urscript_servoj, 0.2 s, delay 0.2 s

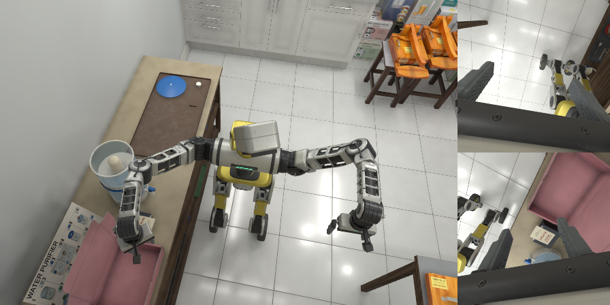R joints 117 39 -92 57 100 -114 160, 520 -321 437, 0 0 -100, 64 -77 0, 66. L joints -6 137 20 80 135 -105 7, 368 401 508, 0 0 -100, 0 -100 0, 110. Torso joints 439. Base. Camera 781 33 1591, -53 -8 -85, -17 99 1
servoj([2.0503, 0.6760, -1.6112, 0.9963, 1.7519, -1.9915, 2.7978]) # right
rq_move(102) # right
servoj([-0.1132, 2.3840, 0.3504, 1.3925, 2.3616, -1.8261, 0.1294]) # left
rq_move(0) # left
set_torso([0.439])
set_base([0.000, 0.000, 0.0000])

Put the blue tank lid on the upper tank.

servoj([2.0517, 0.6822, -1.6094, 1.0040, 1.7531, -1.9918, 2.8006]) # right
servoj([-0.1165, 2.3870, 0.3522, 1.3906, 2.3628, -1.8254, 0.1299]) # left
set_base([-0.049, 0.000, -0.0009])
